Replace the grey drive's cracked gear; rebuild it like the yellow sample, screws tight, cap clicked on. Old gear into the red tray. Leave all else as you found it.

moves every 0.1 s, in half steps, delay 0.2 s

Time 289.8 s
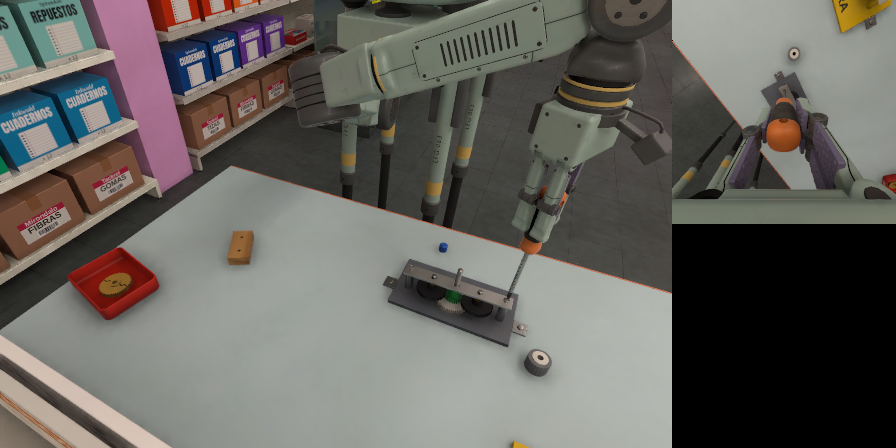C539 R565577348501600500432500427029e496553393

R499500503500374500500
R499500503500374500500e498496501
R498500501500378500500
R497498502500376500500e499496503
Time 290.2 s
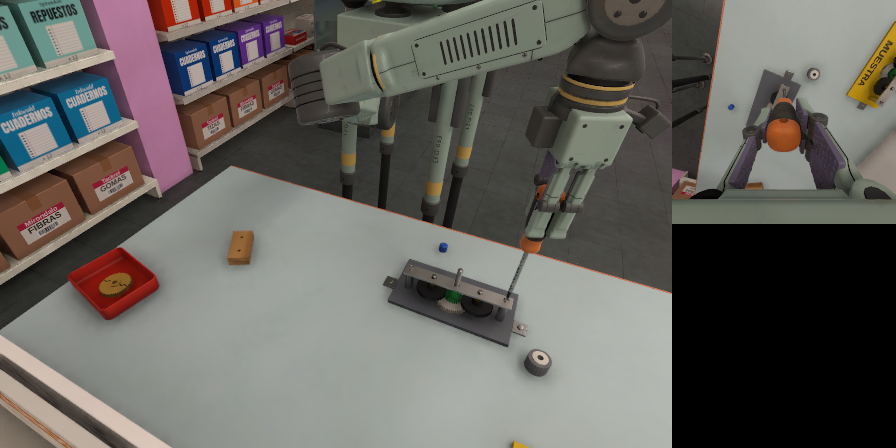C539 R565577349501600500513500401029e496554393

R498500501500374500500e499496503
R497500499500374500500
R498500501500384500500e499494503
R498508501500426500500
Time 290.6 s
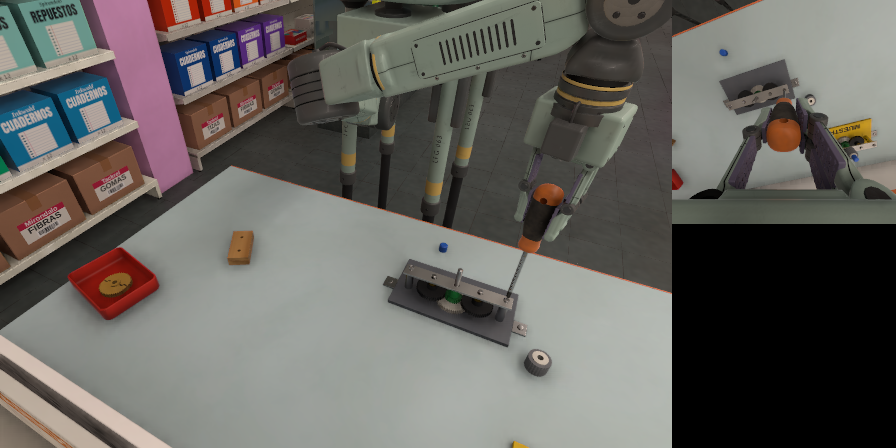C539 R564577349500600500585500448029e495553393

R498510501498480501500
R502510499500544500500
R502504499501594502500
R502502499501620502500
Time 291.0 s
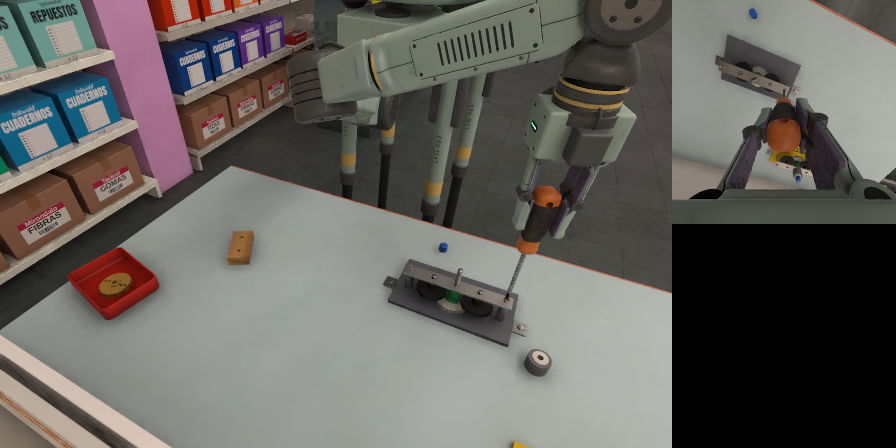C539 R564579349500600500599500484029e494553394

R502502499500624500500
R502502499500622500500
R502502499500622500500
R502502499500626500500e500478512
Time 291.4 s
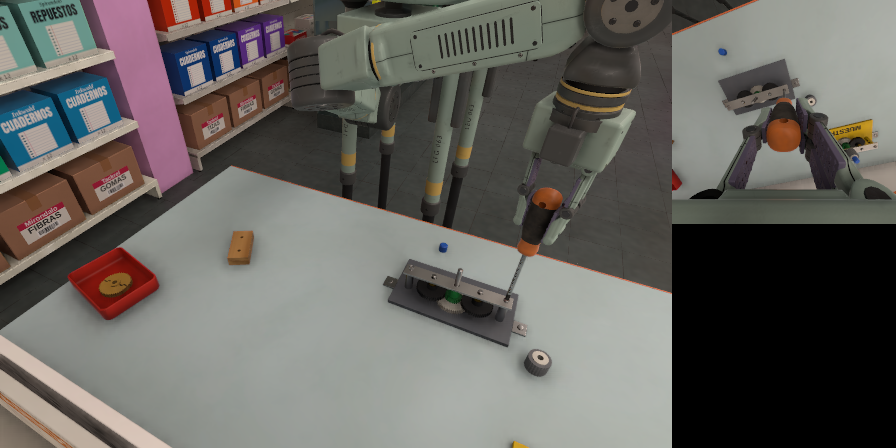C539 R565579349501600500555500417029e494547397

R502502499500622500500e500498500
R501502497500622500500
R501502497500624500500e501504497
R501502497500622500500e499502498
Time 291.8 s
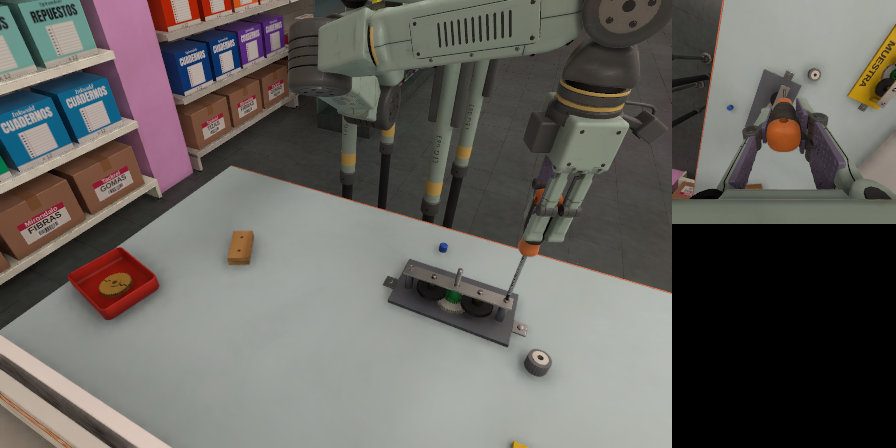C539 R565579348501600500470500405029e494544398

R499502498500624500500e500508496
R499502498500624500500
R499502498500626500500e500502500
R499502498500624500500e498498501
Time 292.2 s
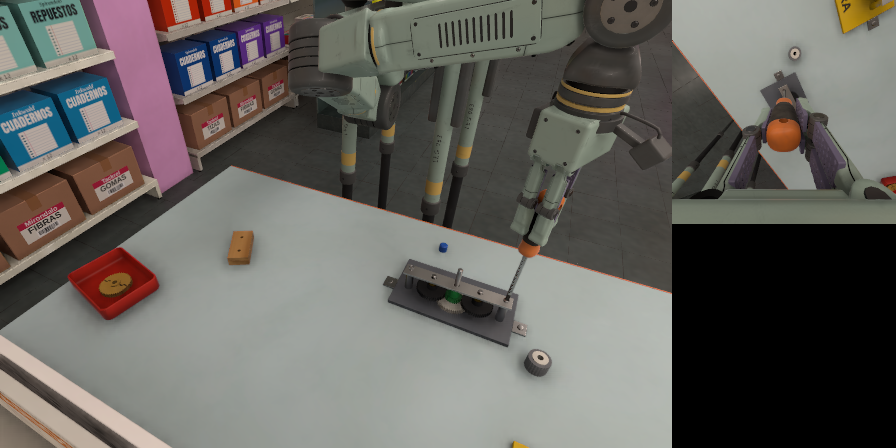C539 R565579348501600500408500461029e494545398

R497502499500622500500e498506497
R497502499500626500500e497498502
R497502499500624500500e499496503
R498502501500622500500e499504498
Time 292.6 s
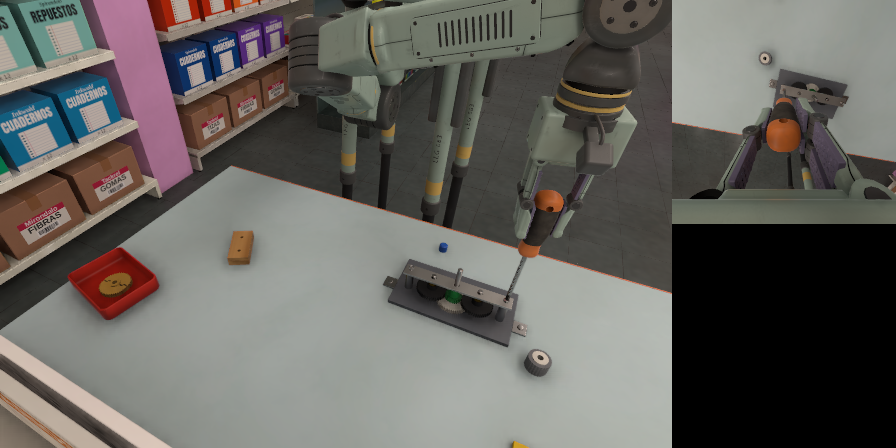C539 R564579348500600499412500547029e494545398

R498502501500626500500e498502501
R498502501500624500500
R498502501500614500500
R500502500498574501500
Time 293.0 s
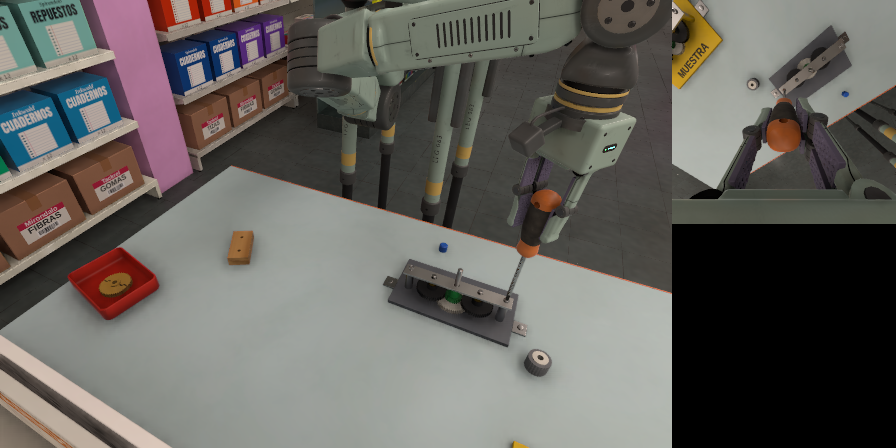C539 R564579348500600500481500598029e494543399

R500502500501530502500
hold
hold
R500496500
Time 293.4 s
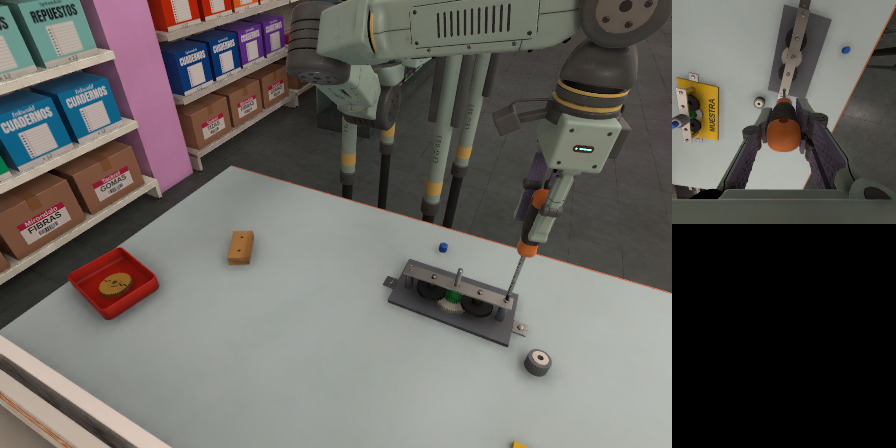C539 R564579348500600500525500597029e495540401

R500490500500490500500
R500490500500450500500
R499494498498406501500
R501498497500382500500e498536478
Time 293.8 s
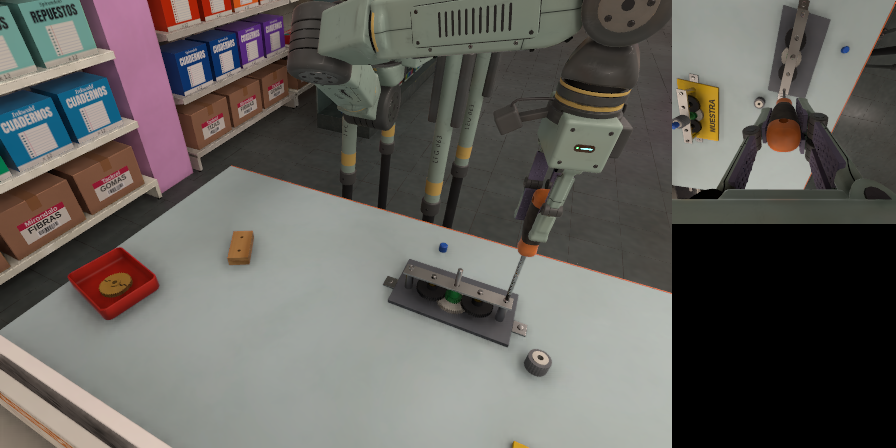C539 R564578348500600500520500598029e495541401

R502500499500376500500
R503500498500376500500
R503500498500376500500
R502500499500376500500
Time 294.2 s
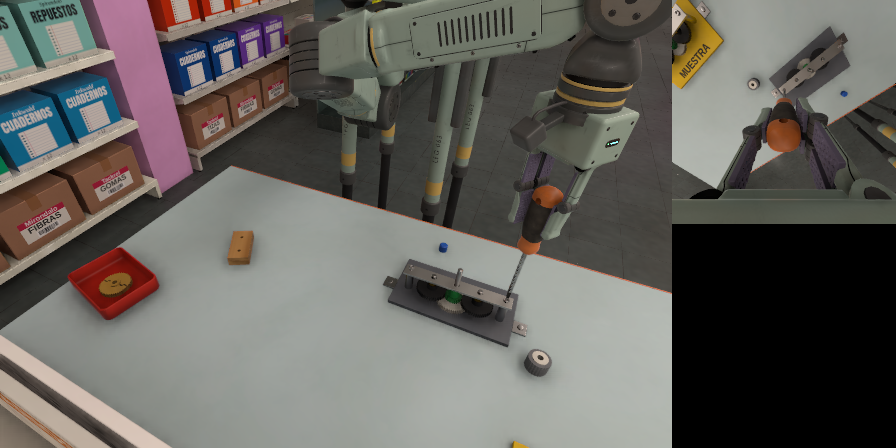C539 R564577348500600499441500581029e495548396

R503500501500378500500
R504500502500376500500
R503500501500376500500e503514493
R501500502500374500500e501504497
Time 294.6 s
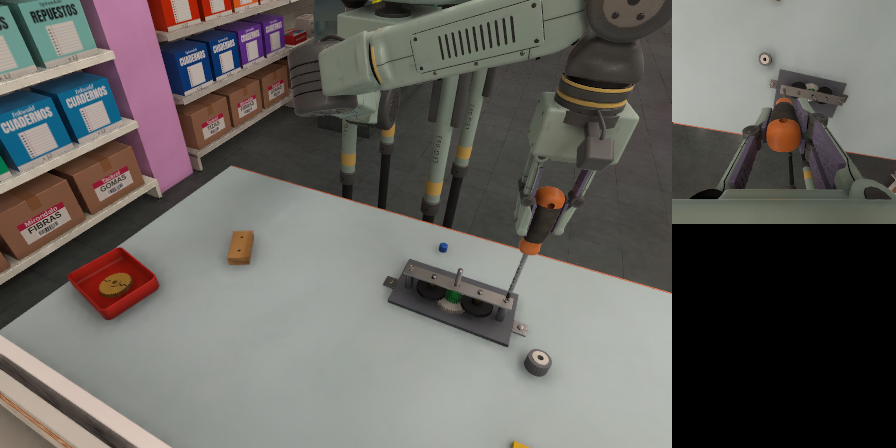C539 R565577348500600500400500506029e496553394

R501498502500376500500
R502498503500376500500e499494503
R501500502500378500500
R499500503500376500500e498500501
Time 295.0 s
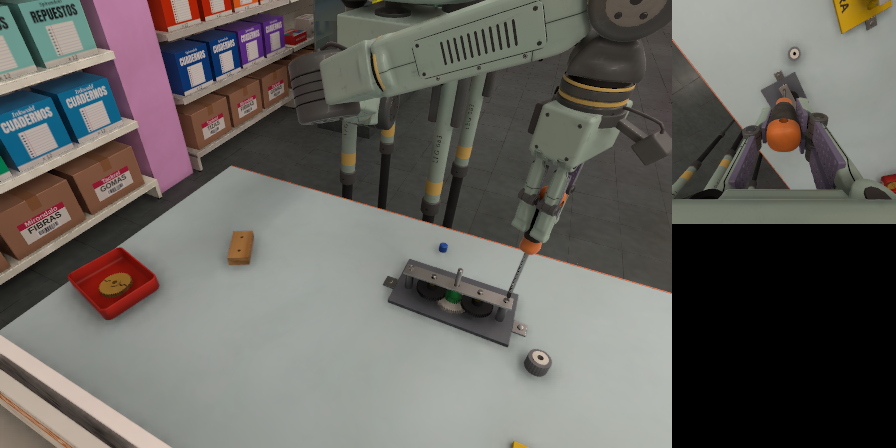C539 R565577348501600500432500427029e496553393

R499500503500376500500e498498501
R498500501500376500500
R497500502500376500500e497496502
R498500501500378500500
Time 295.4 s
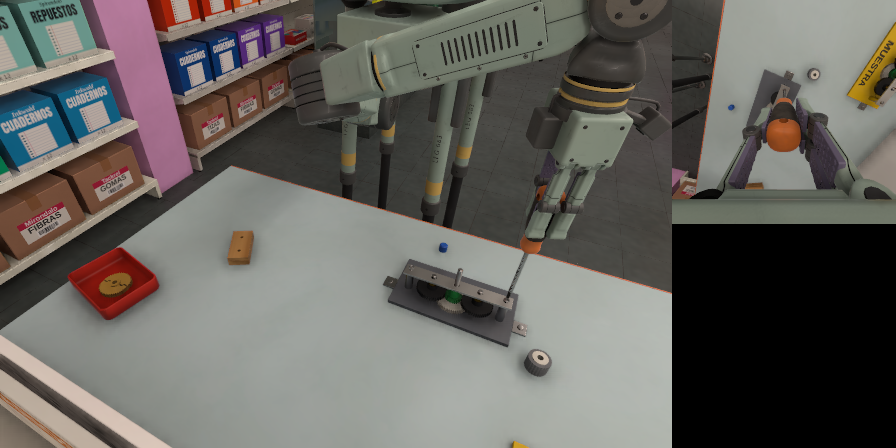C539 R565577348500600500514500401029e496553393

R497498502500376500500e500500500
R498500501500376500500e499496503
R497502499500382500500
R498506501500424500500
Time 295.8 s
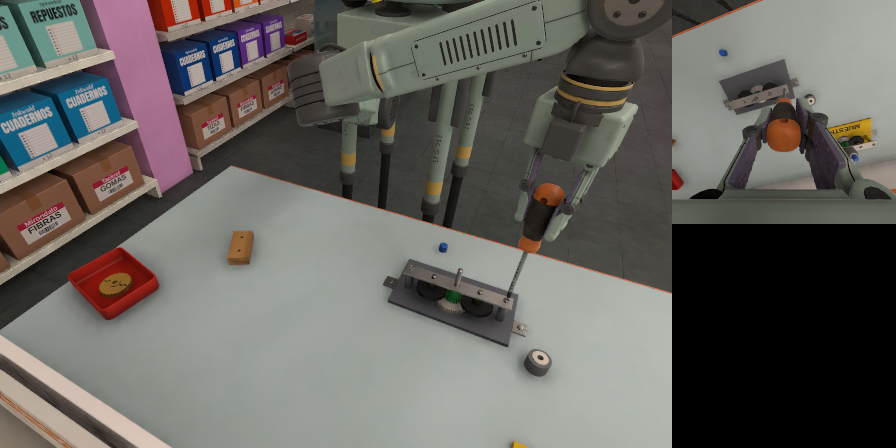C539 R565577349500600500585500447029e495553393

R500512500500478500500
R500510500500544500500
R502504499500592500500
R502502499501618502500
